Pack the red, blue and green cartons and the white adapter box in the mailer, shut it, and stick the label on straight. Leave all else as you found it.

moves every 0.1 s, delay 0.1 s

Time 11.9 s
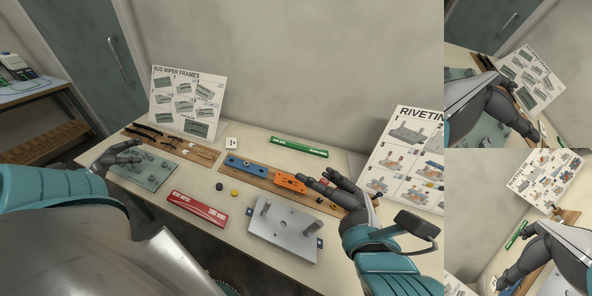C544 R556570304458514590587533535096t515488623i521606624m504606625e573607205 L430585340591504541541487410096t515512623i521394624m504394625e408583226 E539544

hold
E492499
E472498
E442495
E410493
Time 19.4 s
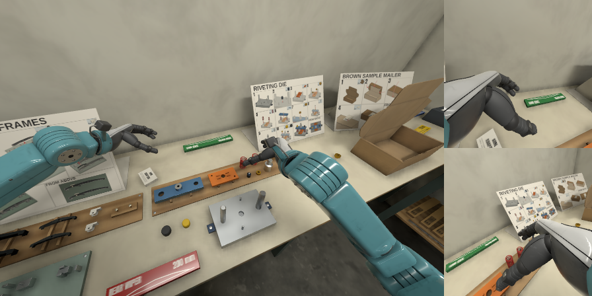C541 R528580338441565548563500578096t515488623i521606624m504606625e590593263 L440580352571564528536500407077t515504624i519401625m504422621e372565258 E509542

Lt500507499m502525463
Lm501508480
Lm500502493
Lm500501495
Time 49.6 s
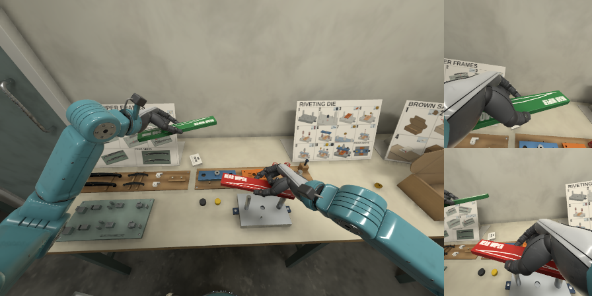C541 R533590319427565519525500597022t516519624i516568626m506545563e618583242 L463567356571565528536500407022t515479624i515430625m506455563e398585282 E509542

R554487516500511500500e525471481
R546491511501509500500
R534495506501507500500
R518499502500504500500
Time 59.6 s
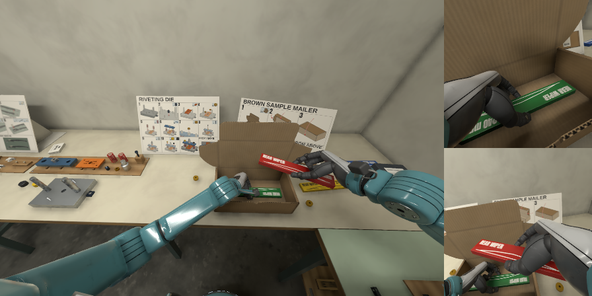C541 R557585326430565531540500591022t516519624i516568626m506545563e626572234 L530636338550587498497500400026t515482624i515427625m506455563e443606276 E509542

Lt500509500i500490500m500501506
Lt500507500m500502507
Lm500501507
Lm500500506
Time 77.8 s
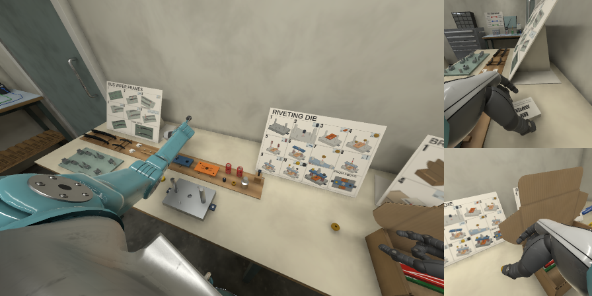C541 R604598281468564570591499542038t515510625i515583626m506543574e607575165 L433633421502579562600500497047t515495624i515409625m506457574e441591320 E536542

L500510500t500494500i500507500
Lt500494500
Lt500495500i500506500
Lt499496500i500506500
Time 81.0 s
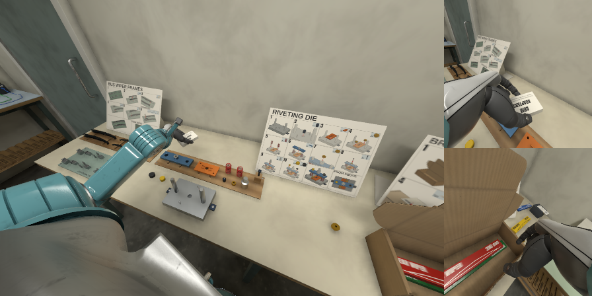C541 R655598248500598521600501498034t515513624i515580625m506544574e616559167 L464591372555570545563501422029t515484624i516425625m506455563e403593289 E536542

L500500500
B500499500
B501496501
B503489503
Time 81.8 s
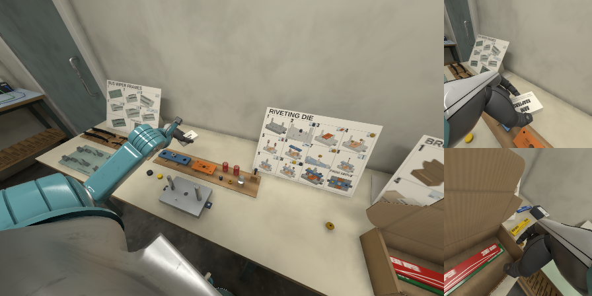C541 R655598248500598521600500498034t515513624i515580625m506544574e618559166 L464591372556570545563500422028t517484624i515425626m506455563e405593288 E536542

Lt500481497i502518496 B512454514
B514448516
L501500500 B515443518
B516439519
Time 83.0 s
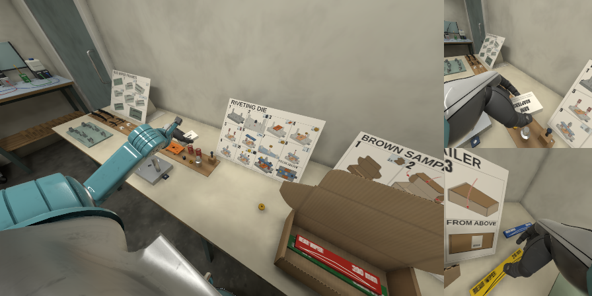C541 R655598248500598521600501498034t515513624i515580625m506544574e619559166 L464591372556570545563500422028t516484625i515425626m506455563e406593287 E536542

B515444517
B513448516
B512453514
B510460512
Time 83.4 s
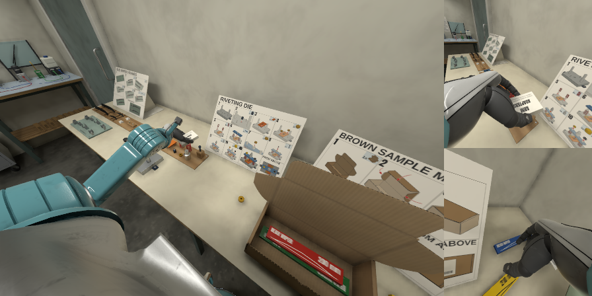C541 R655598248500598521600501498034t515513624i515580625m506544574e618559166 L464591372556570545563500422028t516484625i515425626m506455563e405593288 E536542

B508467510
B507473509
B505480506
B503488503
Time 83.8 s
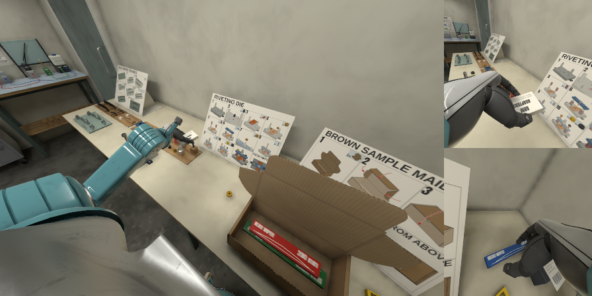C541 R655598248500598521600501498034t515513624i515580625m506544574e617559167 L464591372556570545563500422028t516484625i515425626m506455563e404593289 E536542

hold
hold
hold
hold
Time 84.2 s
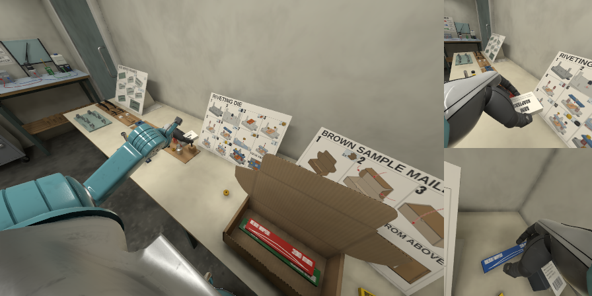C541 R655598248500598521600501498034t515513624i515580625m506544574e616559167 L464591372556570545563500422028t516484625i515425626m506455563e403593289 E536542

hold
hold
hold
E491500
E469500
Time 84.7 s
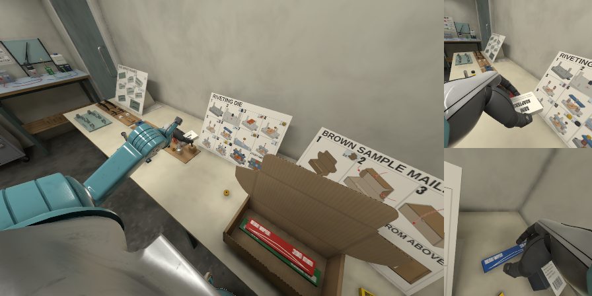C541 R655598249500598521600501498034t515513624i515580625m506544574e616559167 L464591372556570545563500422028t516484625i515425626m506455563e403593289 E536542

E438500
E406500
E379500
E361500
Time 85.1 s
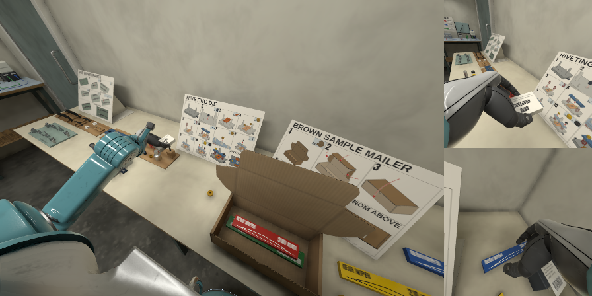C541 R644598291494598520596501526034t515513624i515580625m506544574e629559201 L426591356541570559582500443028t516484625i515425626m506455563e391593260 E520542

E354500
E360500
E378500
E406500
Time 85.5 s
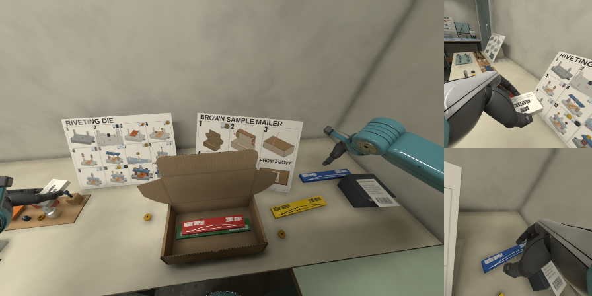C541 R583598363484598513563501577034t515513624i515580625m506544574e623559282 L367591290499570572600500501028t516484625i515425626m506455563e395593191 E484542

E442500
hold
hold
hold
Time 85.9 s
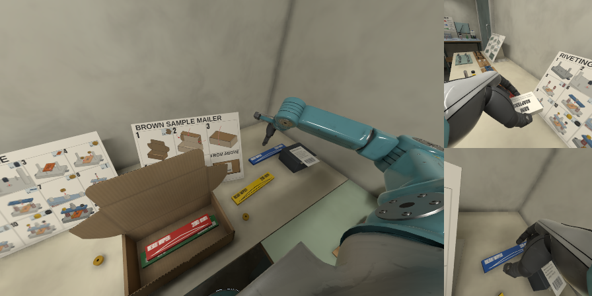C541 R546598380481598508541501591034t515513624i515580625m506544574e606559312 L357591254481570569596500527028t516484625i515425626m506455563e409593165 E469542

Lt500481497
hold
hold
R503505504500494499500t500499500i500501500
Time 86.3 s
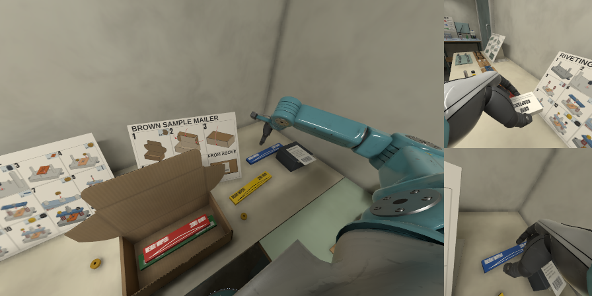C541 R545598380481598508541501591034t515513624i515580625m506544574e605559312 L357591253480570569596500527028t515484625i515425626m506455563e409593164 E469542

R505511509500487499500t500498500i500502500
R508516513499481498500
R510519516499476498500
R511522518500474498500
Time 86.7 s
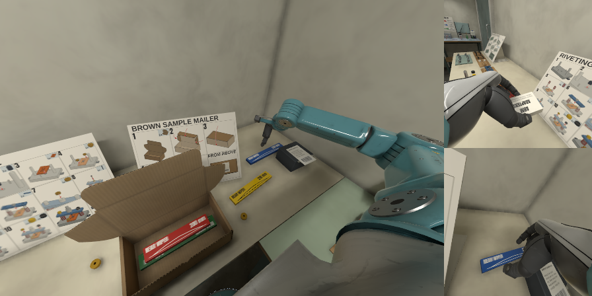C541 R548603384482598503521501598036t515512624i515582625m506544574e608556310 L357591253480570569596500527028t515484625i515425626m506455563e409593164 E469542

R511523518500473497500
R511524517501473497500
R510524517501474498500
R510524515502474498500
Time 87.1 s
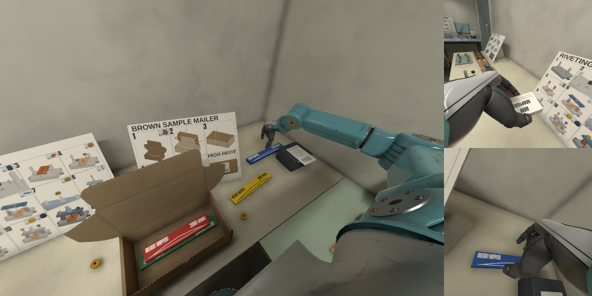C541 R553613391486599497482501598036t515512624i515582625m506544574e607559311 L357591253480570569596500527028t515484625i515425626m506455563e409593164 E469542

R508524513502475497500
R506520510502480497500
R503516505501485498500
R501508502501491499500
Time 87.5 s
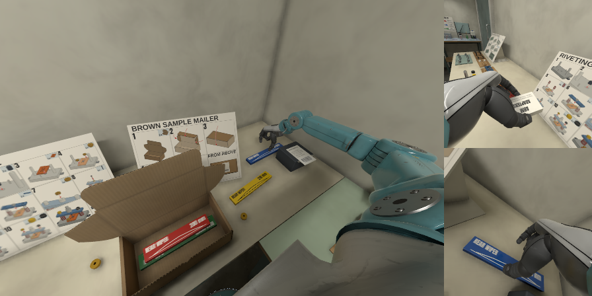C541 R556622396490599495452500588036t515512624i515582625m506544574e601565313 L357591253480570569596500527028t515484625i515425626m506455563e409593164 E469542

hold
R501500500
hold
hold
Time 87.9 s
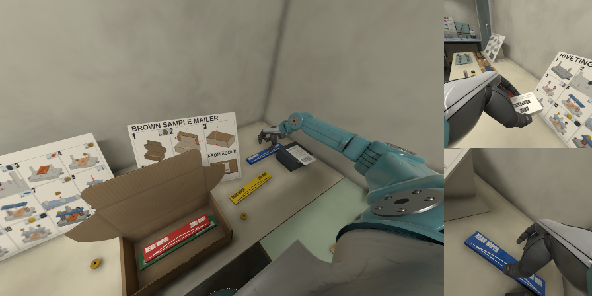C541 R556624397491599495447500585036t515512624i515582625m506544574e601566314 L357591253480570569596500527028t515484625i515425626m506455563e409593164 E469542

hold
R501508501
R502517501
R503522501499500500500
R504521502
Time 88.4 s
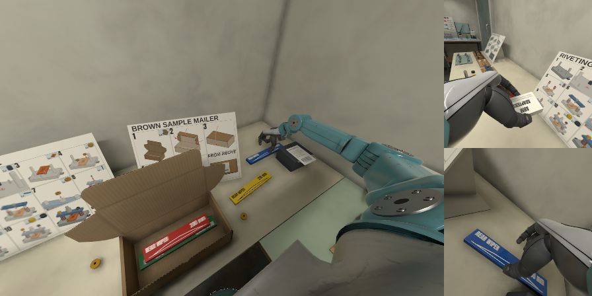C541 R557628397491599494447500585036t515512624i515582625m506544574e599569314 L357591253480570569596500527028t515484625i515425626m506455563e409593164 E469542

R503520502 Lt502481497
R502517502
R501511501
hold
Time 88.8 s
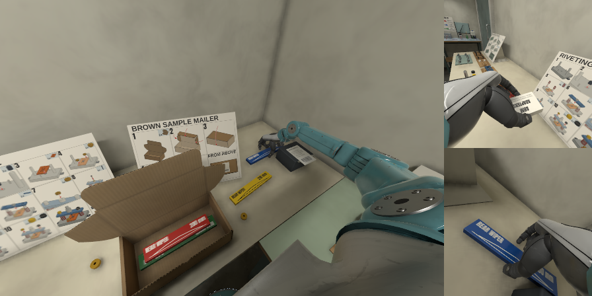C541 R558636398491599494447501585036t515512624i515582625m506544574e596572314 L357591253480570569596500527028t515484625i515425626m506455563e409593164 E469542

hold
hold
Rt500506500i500495500
hold
Ri500495500
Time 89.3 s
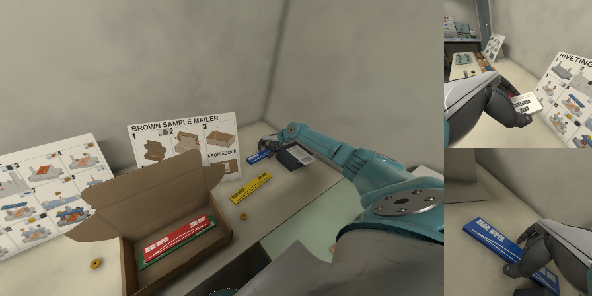C541 R558636398491599494447500585033t515514624i515580625m506544574e596572314 L357591253480570569596500527028t515484625i515425626m506455563e409593164 E469542

Rt500504500i500495500
Rt500503500i500496500
Rt500503500i500496500
Rt500504500i500496500
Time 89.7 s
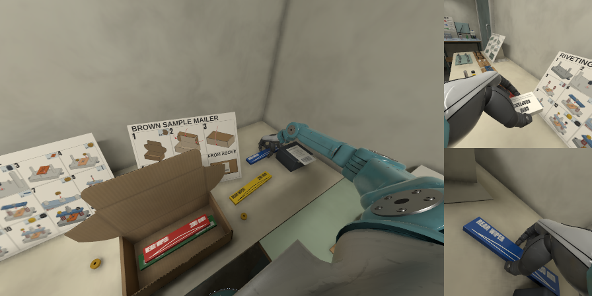C541 R558636398491599494447500585026t515518624i515574625m506544574e596572314 L357591253480570569596500527028t515484625i515425626m506455563e409593164 E469542

Rt500504500i500496500
Rt500499500i500496500
Rt500505499i500495499
Rt501513498i501488498m500500497
Rt501520496i502483496
Rm500500497
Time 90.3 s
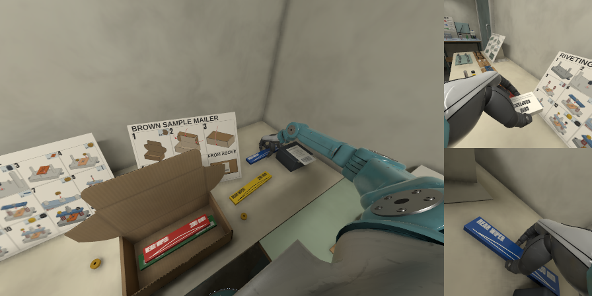C541 R558636398491599494447500585021t515521624i515571625m506544572e596572314 L357591253480570569596500527028t515484625i515425626m506455563e409593164 E469542

Rt501520495i502482495m500500497
Rm500500497
Rm500500497
Rt502519496m500500497
hold
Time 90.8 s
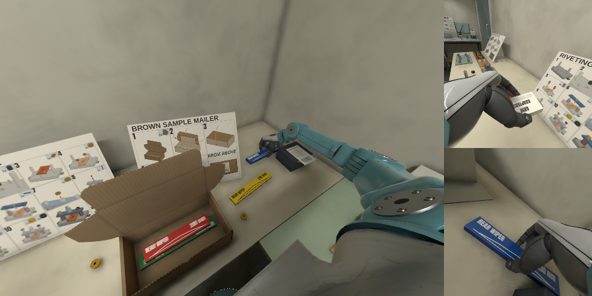C541 R558636398491599494447500585021t515522624i515571625m506544567e596572314 L357591253480570569596500527028t515484625i515425626m506455563e409593164 E469542

Ri503481495m500500497
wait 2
R499489499m500501498
R497477498
R497469498
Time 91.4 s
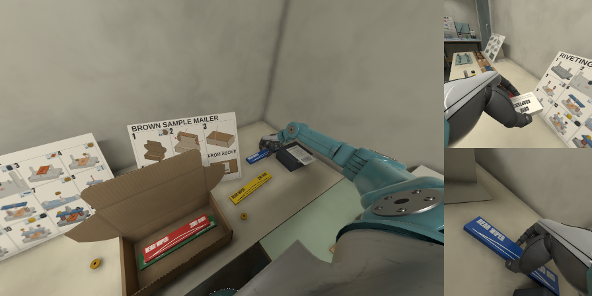C541 R557633397491599494447500585021t515522624i516571625m507544564e598570314 L357591253480570569596500527028t515484625i515425626m506455563e409593164 E469542

R498467498
R499460500
R499452500
R500448500
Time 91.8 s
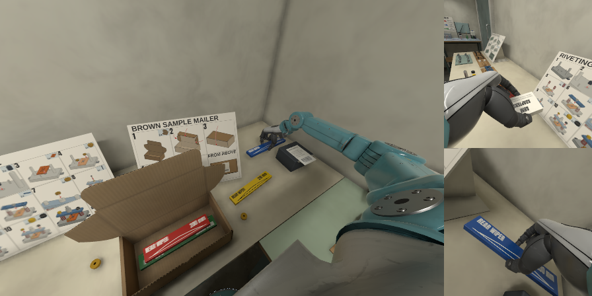C541 R556618397491599494447500585021t515522624i516571625m506545563e602562314 L357591253480570569596500527028t515484625i515425626m506455563e409593164 E469542

R500450500
R500459500
R500470500
R500484500
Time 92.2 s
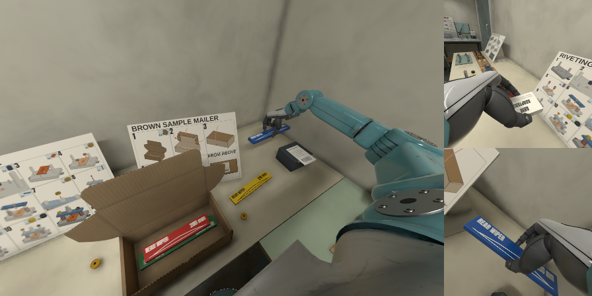C541 R556599397491599494447500585021t515522624i516571625m506545563e604556315 L357591253480570569596500527028t515484625i515425626m506455563e409593164 E469542

hold
hold
hold
B496502500
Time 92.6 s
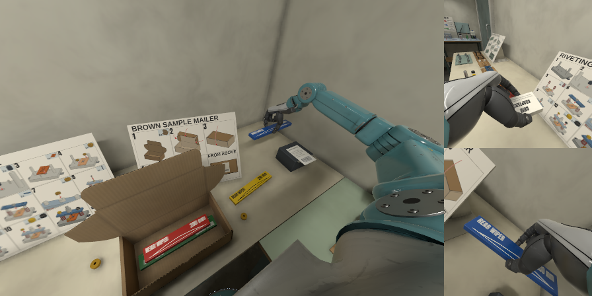C541 R556596397491599494447501585021t515522624i516571625m506545563e604556315 L357591253480570569596500527028t515484625i515425626m506455563e409593164 E469542

B486505499
B472510499
B459514498
B451518498
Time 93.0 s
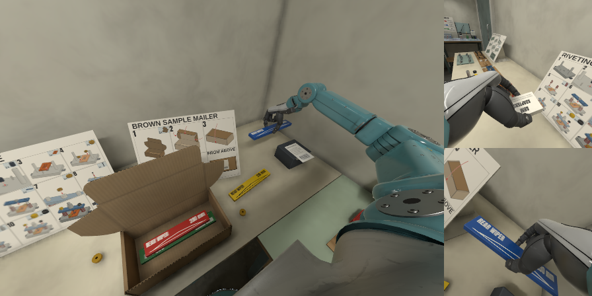C541 R556597397491599494447501585021t515522624i516571625m506545563e604556311 L357591253480570569596500527028t515484625i515425626m506455563e410592161 E469542

B447519498
B448519498
Lt503481496 B453516497
B463513498
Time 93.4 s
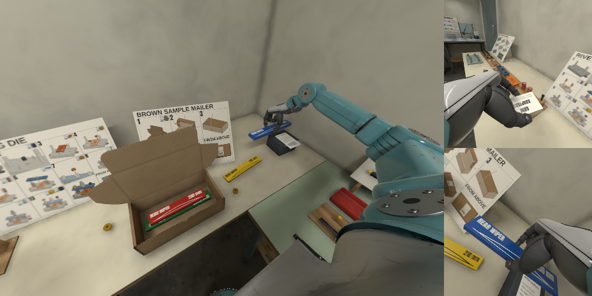C541 R556596397491599494447500585021t515522624i516571625m506545563e604556313 L357591253480570569596500527028t515484625i515425626m506455563e410593162 E469542

B476508499
hold
hold
hold
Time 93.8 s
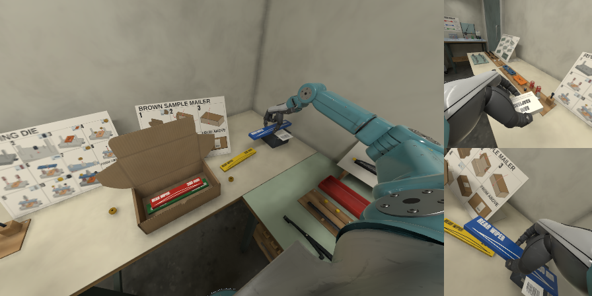C541 R556596397491599494447500585021t515522624i516571625m506545563e603556316 L357591253480570569596500527028t517484624i515425626m506455563e409593165 E469542

hold
Lt500482497
hold
hold
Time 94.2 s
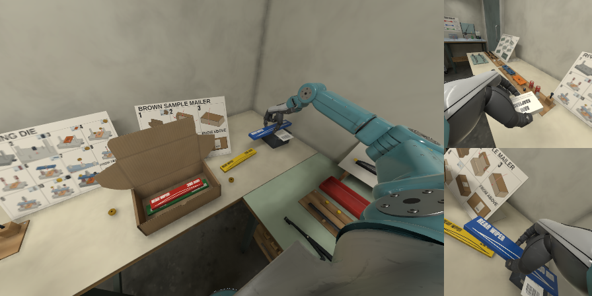C541 R556596397491599494447500585021t515522624i516571625m506545563e604556315 L357591253480570569596500527028t517484624i515425626m506455563e409593165 E469542

hold
hold
R487503492
R473506485
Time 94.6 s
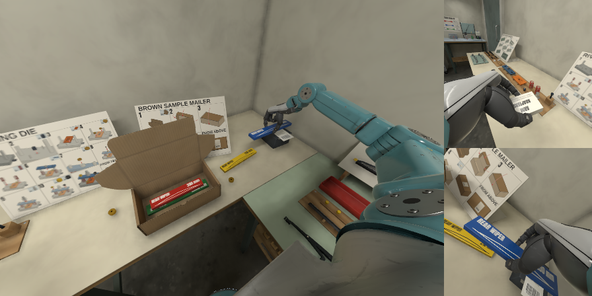C541 R556596397491599494447500585021t515522624i516571625m506545563e604556315 L357591253480570569596500527028t516484624i515425626m506455563e409593164 E469542

R461509476
R453510470
R448509466
R448506464
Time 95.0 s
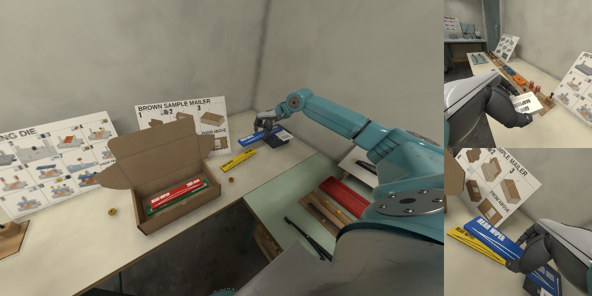C541 R539600386491599494447501585021t515522624i516571625m506545563e603559314 L357591253480570569596500527028t516484624i515425626m506455563e409593164 E469542

R448503461
R449500459
R450497459
R451496459
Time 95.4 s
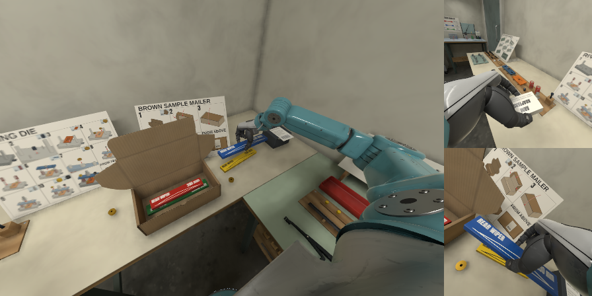C541 R517601369491599494447500585021t515522624i516571625m506545563e596567317 L357591253480570569596500527028t516484624i515425626m506455563e409593164 E469542

R450496460
R449497462
R447500464
R445503467500501500500
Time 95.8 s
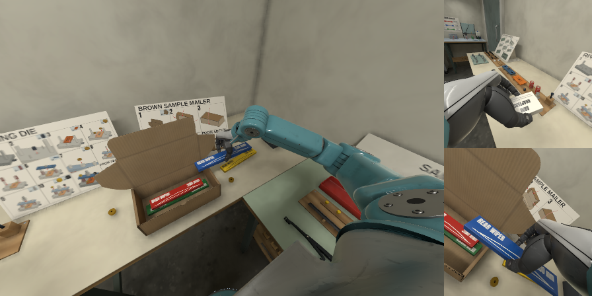C541 R496600352491599494447500585021t515522624i516571625m506545563e579577322 L357591253480570569596500527028t516484624i515425626m506455563e409593164 E469542

R443507470 Lt500481497
R443511473e443515502
R444516476e447512498
R448518480
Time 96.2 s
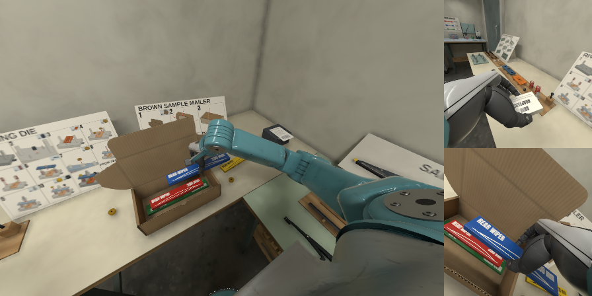C541 R472604340491599494448501586021t515522624i516571625m506545563e554584323 L357591253480570569596500527028t516484624i515425626m506455563e409593164 E469542

R459519486
R471518491
R486511496
R496504499
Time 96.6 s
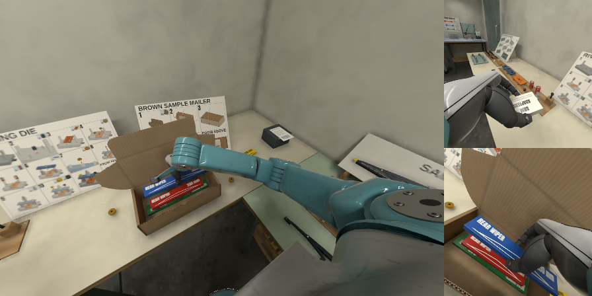C541 R456611334492599494448501586021t515522624i516571625m506545563e542587320 L357591253480570569596500527028t516484624i515425626m506455563e409593164 E469542

hold
hold
hold
R496513498
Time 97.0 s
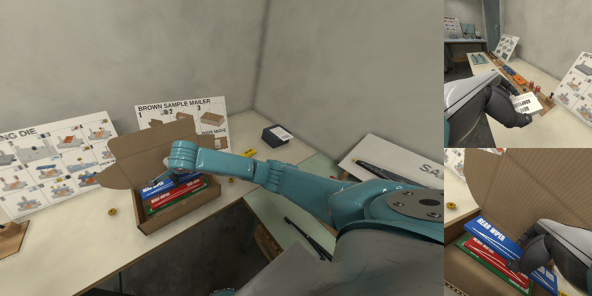C541 R456612334491599494448500586021t515522624i516571625m506545563e543587320 L357591253480570569596500527028t516484624i515425626m506455563e409593164 E469542

R493526497
R495531498
R498528499501500501500
R500524499
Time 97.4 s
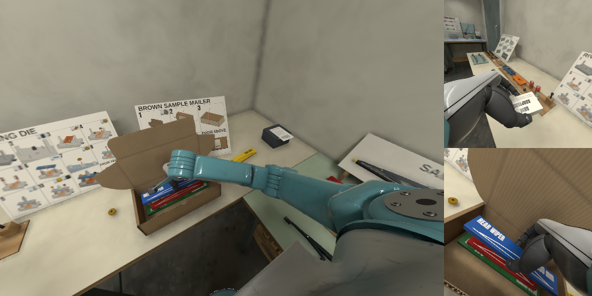C541 R454622334491599494448500586021t515522624i516571625m506545563e543591316 L357591253480570569596500527028t516484624i515425626m506455563e409593164 E469542

R500519500
R500511500
R500504500
hold
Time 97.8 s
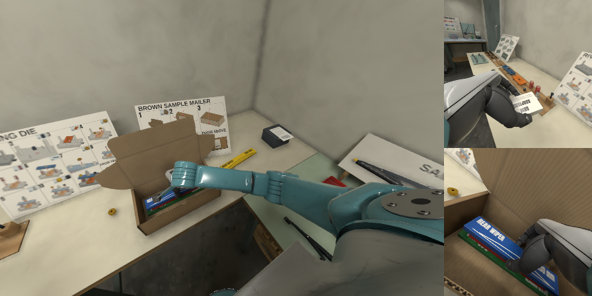C541 R454628334491599495448499586021t515522624i516571625m506545563e544593314 L357591253480570569596500527028t516484624i515425626m506455563e409593164 E469542

hold
Rt501510498i501491498 L507509508500504500500
Rt499500500i500499500 L516518517499509500500
Rt500499500i500501500 L526523526498514500500
